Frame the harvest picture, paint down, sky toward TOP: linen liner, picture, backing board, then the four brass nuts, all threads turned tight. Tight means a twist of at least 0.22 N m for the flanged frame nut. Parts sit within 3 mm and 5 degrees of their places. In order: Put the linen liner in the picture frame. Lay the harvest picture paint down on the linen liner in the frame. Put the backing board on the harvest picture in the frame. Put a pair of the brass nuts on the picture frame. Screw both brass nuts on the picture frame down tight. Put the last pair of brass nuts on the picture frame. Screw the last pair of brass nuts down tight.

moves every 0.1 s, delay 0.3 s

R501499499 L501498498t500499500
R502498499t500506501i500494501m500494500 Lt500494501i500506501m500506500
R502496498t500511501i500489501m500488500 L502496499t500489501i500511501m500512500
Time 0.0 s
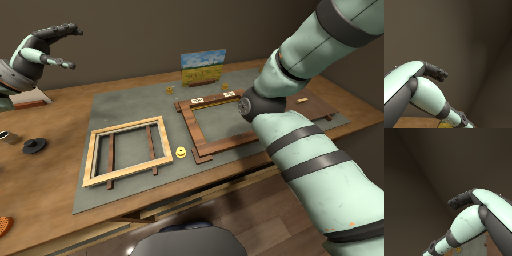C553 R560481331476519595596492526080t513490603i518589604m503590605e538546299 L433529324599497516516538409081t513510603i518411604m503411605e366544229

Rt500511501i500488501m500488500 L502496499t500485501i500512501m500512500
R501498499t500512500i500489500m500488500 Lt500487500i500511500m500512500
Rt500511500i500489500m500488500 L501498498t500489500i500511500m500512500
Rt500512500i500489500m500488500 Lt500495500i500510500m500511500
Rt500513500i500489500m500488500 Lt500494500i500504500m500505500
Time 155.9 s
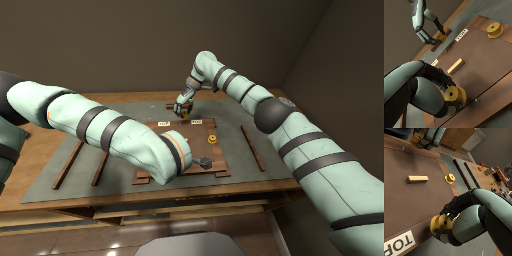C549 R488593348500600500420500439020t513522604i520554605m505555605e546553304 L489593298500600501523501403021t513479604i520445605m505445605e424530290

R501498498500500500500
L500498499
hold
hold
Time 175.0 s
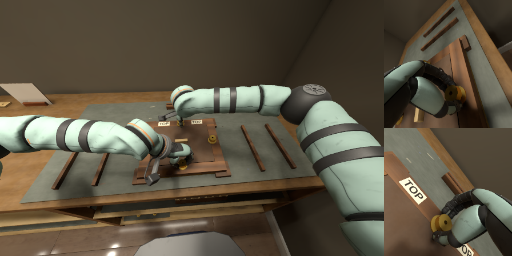C549 R487601346501600500462501593032t512517604i520563605m505562605e568547304 L491601297498600500404499472021t513478604i521444605m505445605e398549280

R500499500499449500500 L500498498499559500500
R500498499500448501500 L499498498500559500500
R499498498500447501500 L499498498500559500500
R499499498500448500500 L499498499500552500500
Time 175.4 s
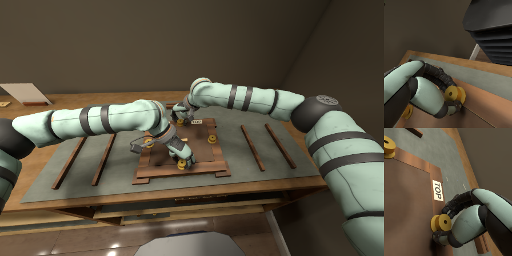C549 R487601346501600500413501549032t512517604i520563605m505562605e573551303 L491601297499600501411499545021t512478604i521445605m505445605e404554284

R499499498500449500500 L499498499500529500500
R498498498501454500500
R498498497501473499500
R499498497500491499500 L498498499501500500500t501491498i498507498m500505498
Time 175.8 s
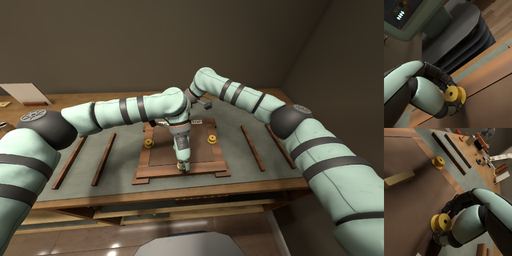C549 R487601346500600500407500464032t512517604i520563605m505562605e554558304 L492601297500600500481500598021t513479604i521445605m505446605e424553291

Lt502489497i498508498m500506497
R501498498501500499500
Lt502488497
Lt502490498m500506498
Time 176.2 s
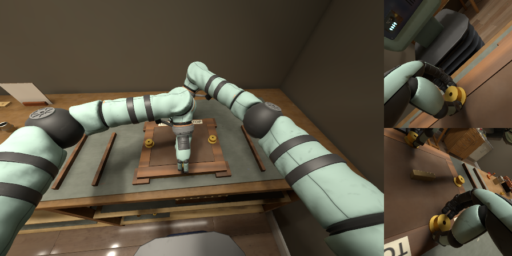C549 R486601346499600500424499435032t512517604i520563605m505562605e543556303 L492601297500600500484500599021t512479604i520445605m505446605e425553292

Rt500504500i500497500m500497500 Lt501492499i499506499m500504499
R501499498500501500500t500506500i500496500m500496500 L499498499500499500500t500498500i500502500m500501500
R501499498500503500500i500496500m500496500 L499498499500497500500t500501500i500499500m500499500
R500498497500504500500t500504500i500496500m500496500e501506499 L499499499500496501500t500501500i500499500
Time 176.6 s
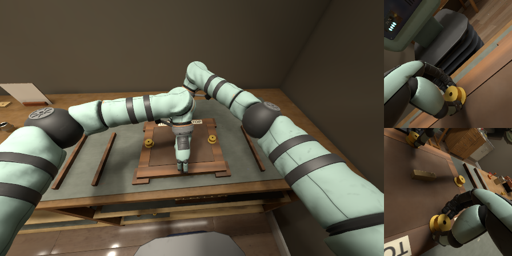C549 R486601346500600501424500435032t512518604i520562605m505562605e543556303 L492601297500600500484500599021t512479604i520445606m505445605e425553292

R500498497500505500500t500499500i500496500m500496500e503508499 L500499499500495501500t501502499i500498499m500498499
R500499497500509500500i500496500m500496500 L500498499500491500500t501503500i500498500m500498500
R500499498500516500500i500496500m501500500 L500498499500483499500t500504500i500496500m500496500
R501498499500531500500i500496500 L499499499501466500500t500502500i500496500m500496500
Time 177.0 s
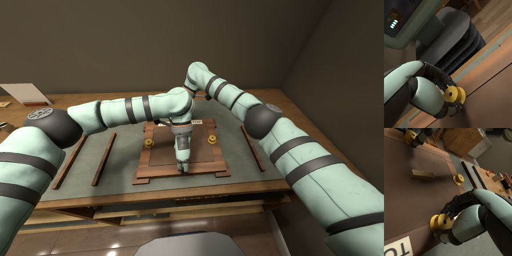C549 R487601346500600501421500439024t512520605i520557605m505557605e546558303 L492601297499600500478500598025t512480604i521443606m505443605e424554291

R501498499500545500500t501505499i499499500m500498499 L500499499500450500500i500496500m500496500
R501498499500551500500t501510498i499497499m500495499 L500499499500443500500e457500483
R501499499500552501500t502515497i498494498m499493498 L500499499500441500500
R501499499501552501500 L500499499500441499500t500500501i499500500
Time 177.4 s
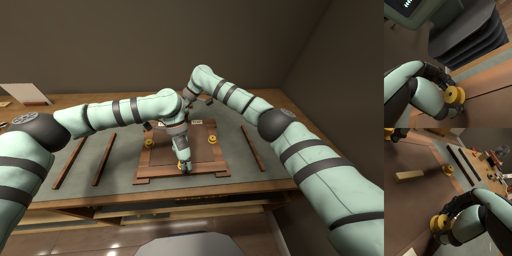C549 R487601346501600500402501479024t512519604i521555606m506557605e561562303 L492601297499600501435499576032t513483604i521439606m505439605e413556288

R500498499501552501500t502513497i499493498m499492498 L500499499501442499500
R500498499500550501500 L500498499501444499500
R500498499500549501500 L500498498500446499500e498493499
R500499499500550500500m500492497 L500498499500445499500
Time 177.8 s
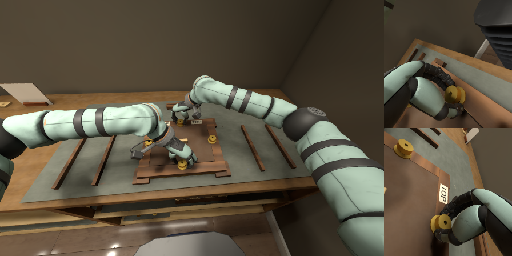C549 R487601346501600500411501546021t512522604i520555605m505556605e572559303 L491601297499600500400499508033t512483604i520438606m505438605e401552282

R501499499500551500500 L501498500500442500500
R501498499500552500500 L501498500501441500500
R501499499500553500500 L501498499501441500500
R501499498500553499500e450480499 L501498499501441501500
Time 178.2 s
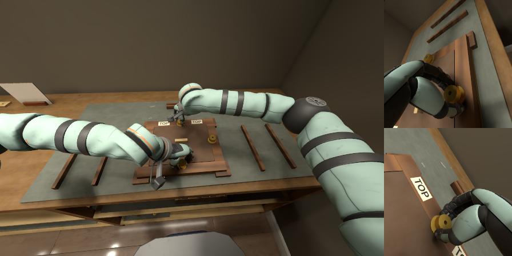C549 R487601346500600499476501597020t511522604i521555605m505555606e566551305 L492601297500600499435499424033t512483605i520438606m505438605e403546284

R501498498500552499500 L501498500501443501500
R500498498500548499500 L500498500502463501500
R500498498500543499500 L499498499501486502500
R500499498500534499500e460486488 L499498499
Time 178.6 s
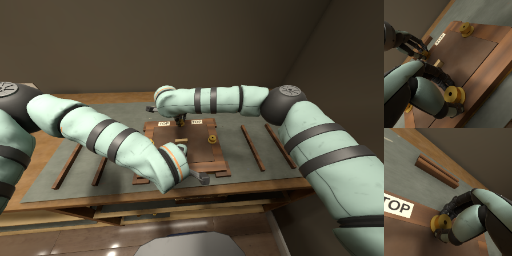C548 R487601346499600500552501586020t512522604i521555605m505555605e546544304 L492601297502600500517499401033t512483605i520438606m505438605e427534292

R500498498500518499500
hold
hold
hold
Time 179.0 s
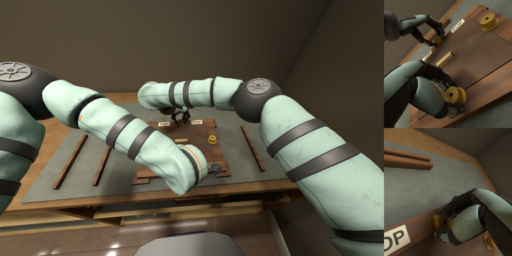C548 R487601346500600500586500551020t512522604i521555605m505555605e531538300 L492601297500600501529500404033t512483605i520438606m505438605e432530292

hold
hold
L501499498
hold
hold
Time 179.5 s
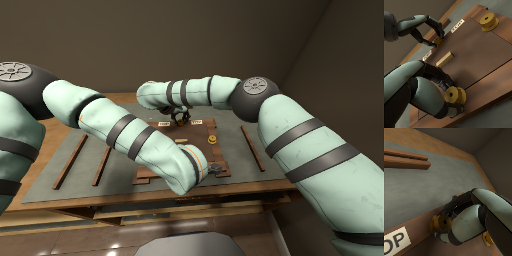C548 R487601346500600500586500551020t512522604i521555605m505555605e531538300 L491601297500600500529500404033t512483605i520438606m505438605e432530292

Rt500511497i498494498m500494497 L501499499500501500500t500497500i500502500m500502500
R500498499501498500500t500505499i499498499m500497499 L500499499500502500500t500494500i500506500m500505500
R500498499501497500500t500499500i500501500m500501500 L500498499500503500500
R501498498500496500500m500501500 L501498498500505500500t500497500i500506500m500505500
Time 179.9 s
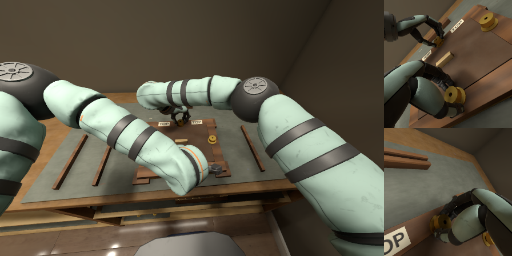C548 R487601346500600500586500551020t512522604i521555605m505555605e531538300 L492601297500600500528500404032t513483605i520438606m505438605e432531292

R501498498500492500500t500498500i500502500m500502500 L500499499500508500500t500500499i500506500m500505500
R501498499500485500500t500498500i500502500m500502500 L500499499500515500500i500501500m500503500
R500499499500470500500t500495500i500504500m500505500 L501499498500532500500t500493498i500503499m500501499
R500499499500456500500i500504500 L501499498500549500500t500486497i499504498m500502498
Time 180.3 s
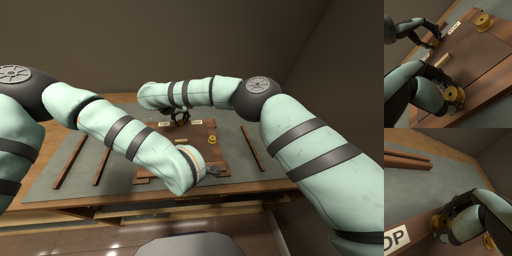C548 R487601346500600500583500556024t512521604i521557605m505557606e532538301 L492601297500600500522500402024t513479605i520443606m505443605e430532292

R501498499500450500500t500498500 L500499498500557500500t501484496i499508497m500506497
R501498499500449500500 L500499499500559499500
R501499499500449500500t501500500 L500499499500558499500t500487497i499509498m500507498
R501499499499450501500 L500498499500557499500
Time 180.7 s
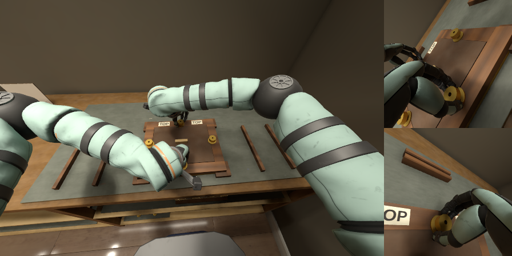C548 R487601346500600500544500590032t512516604i521561605m505561606e544539304 L492601297499600499467499405022t513478604i520444606m505443605e415542289

R501499499499450501500i499500500e536513497 L501498500500556499500e490502494
R501499499500450500500 L501499500500556499500
R501499500500450500500 L501498500499557499500
R501499500499449501500 L501498500499558499500
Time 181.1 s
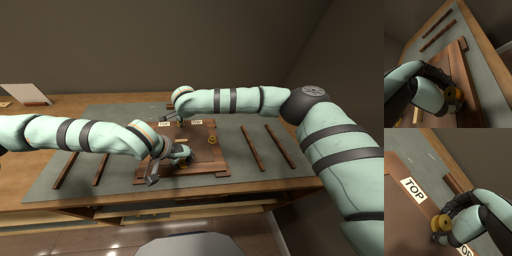C548 R487601346501600500460501592033t513516604i520562605m505562606e567546305 L491601297499600500403499474021t514478604i520444606m505444605e398548281

R501499500499448501500 L501498499499559499500
R500499500499448501500 L501498499499559500500
R500499499499448500500 L501498499499559501500
R500498499500448500500 L501498498500558500500
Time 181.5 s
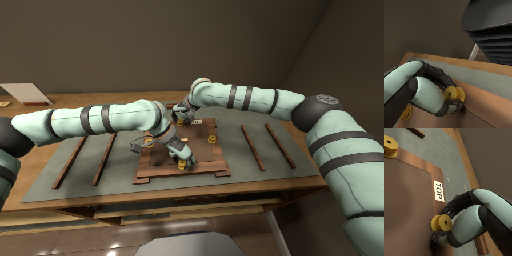C549 R487601346501600501407501538033t513516604i520562605m505562606e573552303 L491601297500600501418499557021t514478605i520444606m505444605e407554286

R499498498500449501500 L501498498500540500500
R499497498500450500500 L501498499500516501500
R499498497501465499500
R499499496501485499500 Lt498486496
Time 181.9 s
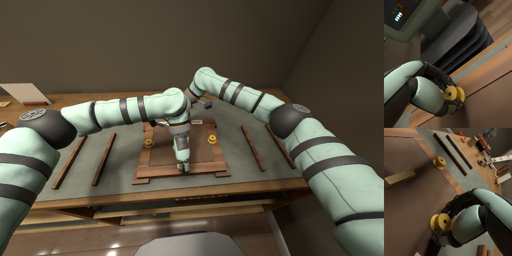C549 R487601346500600500408500462033t513516604i520562605m505562606e557558304 L491601297501600500481500598021t515478605i520444606m505444605e423553291

Lt498489497i499506498m500504498
Lt498491498
Rt500501500i500499500m501498500 Li499505499m500503499
R501498498500501500500t500505500i500495500m501495500 L501498498500499500500t499496499i500503499m500502499
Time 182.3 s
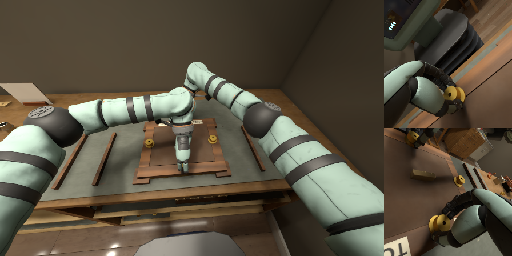C549 R487601346500600500424500435033t513516604i520562605m505562606e544556303 L492601297500600500483500599021t514478605i520445606m505444605e425553292

R502498498500502500500m500495500 Lt501500500i500501500m500500501
R502498498500503500500t500505500i500495500m500494500 L501498498500497500500t500501500i500499500m500499500
R502499498500504500500t500499500i500495500m500494500 L501498498500496500500t500501500i500498500m500498500
R501499497500508500500i500497500m500499500e507507500 L500499498500493500500t500502500i500497500m500498500
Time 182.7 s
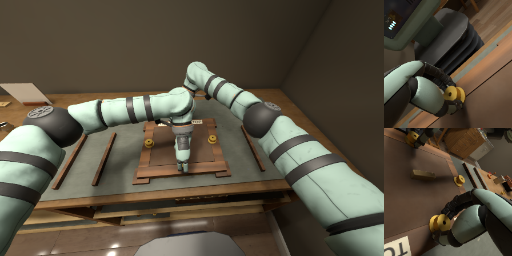C549 R487601346500600500423500436026t513519605i520558605m506558606e545556303 L492601297500600501482499598023t514479605i520444606m505443605e425553292

R501499498500512500500t500505499i500499500m500498499 L500499499500488500500t500503500i500496500m500496500
R501499499500525500500t501511498i500497499m500496498 L500499499500473500500t499504500i500495500m500496500
R502499499500541500500t501514497i499495498m500494497 L500499499500455500500t499503500
R501498499500550500500i499494498 L500498500500445500500t499501500
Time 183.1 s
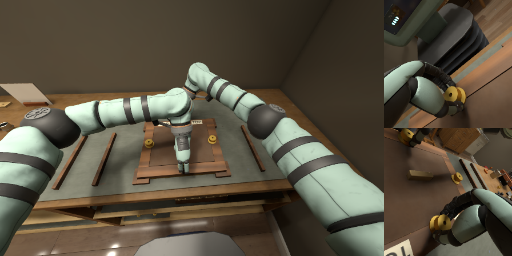C548 R487601346500600500416500445024t513519604i520556606m505556606e549559304 L492601297500600501471499596028t514482605i520441606m505441605e422554291

R501498498500552500500i499493498m499493497 L500498499500442500500e459495483
R501498498501552501500t502511497 L500499499500441499500
R500498498501552501500 L500499499501441499500
R500498499500551501500 L500498499501443499500i500501500
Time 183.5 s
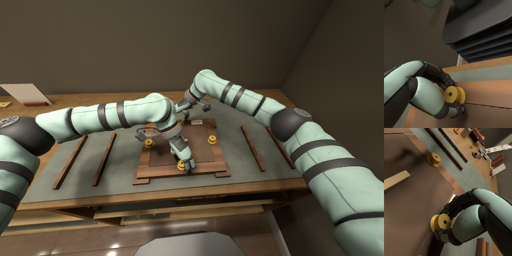C549 R487601346502600500400502501021t512522604i520556605m506556605e565560303 L492601297499600500419499558034t513484605i520437606m505438605e410555287

R501498499500549501500 L500498498500446499500
R501498499501549501500 L501498498500446499500
R500498499501549500500 L501498499500445500500
R501498499500550500500 L501498500501443500500
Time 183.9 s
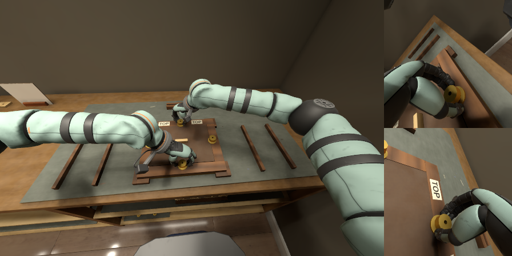C549 R487601346501600499429501570021t512522604i520556605m505556605e573553303 L491601297499600500403499475034t513484605i520438606m505438605e398547281

R501498499500552500500 L501498500501442500500
R501498499501553499500 L501498500501441500500
R501498499501553499500e448484497 L501498500501441501500
R501498499500552499500 L501498499501452502500
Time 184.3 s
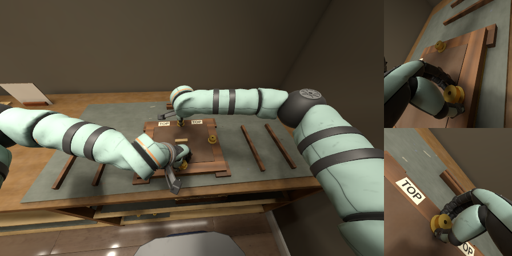C549 R487601346499600499495501600021t512522604i520556605m505556605e563547305 L492601297500600499454499411033t513484605i520438606m505438605e405544285

R501498498500552499500 L500497499501475502500
R500498498501542499500e453490487
R499498499501522499500t502512497m500496499
hold
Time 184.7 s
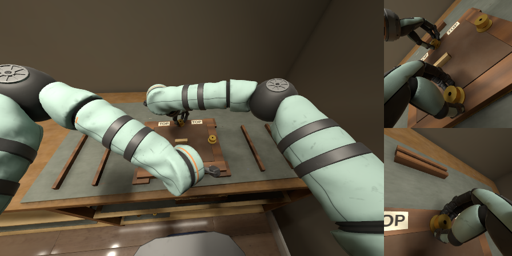C549 R487601346499600499575501566021t513521604i521555605m505554604e537540303 L491601297501600500528500404033t513484605i520438606m505438605e431530292

R501498498
hold
Rt502508499i498496499m501497499
Rt501504499i499498499m500498499 Lt500494500i500506500m500505500
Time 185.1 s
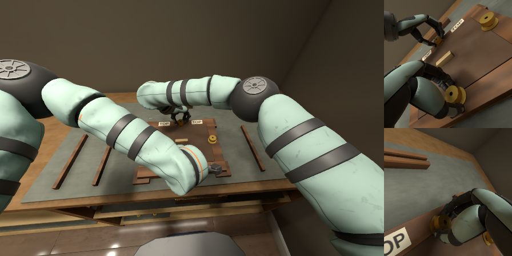C549 R487601346500600500586500550021t512522604i520555605m505555605e531538300 L492601297500600500528500404033t513484605i520438606m505438605e432530292

R501498499500498500500t500501500i500499500m500499500 L501499499500501500500
R501498499500497500500t500499500i501500500m499501500 L501499499500503500500t500494500i500507500m500505500
R501498499500496500500t500499500i500501500m500502500 L500499499500504500500t500499500i500507500m500505500
R500498499500494500500t500498500i500502500m500503500 L500499499500506500500i500503500m500505500
R500498499500490500500t500498500i500503500m500503500 L501499499500510500500i499501499m500503500
